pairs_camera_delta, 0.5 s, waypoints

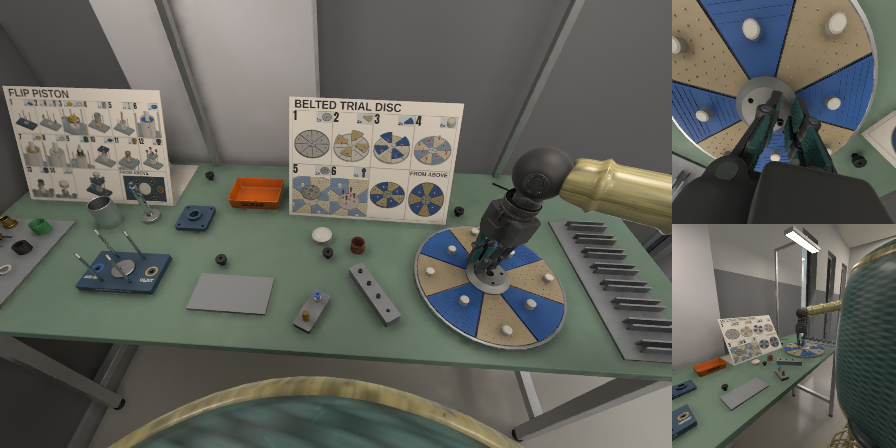R 322 78 674, -8 70 71, -32 -69 65, 16. Base. Head 17 47. Camera 601, 0 -69 -73

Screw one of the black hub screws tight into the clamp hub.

position x=+14 y=+9 z=-7 rotation rx=-0.4 ry=-40.3 rz=-42.5 | head pan=-0.1 tilt=+0.0
